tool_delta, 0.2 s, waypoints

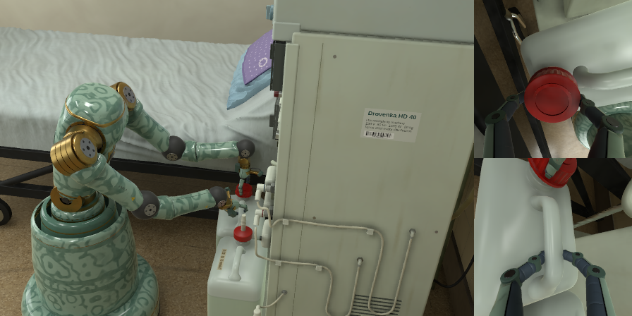R 44 1158 1506, 47 73 49, 85 -52 -4, 12, tips 0 -10 96, 0 13 96. L 55 1143 1629, 0 100 3, -38 3 -92, 50, tips 0 30 96, 0 -31 97. Camera 1441, 1 53 85, 100 -3 0

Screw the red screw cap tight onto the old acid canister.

R500500500500500500488t500525481i500464471 L500500505500500500485t500458478i500552458
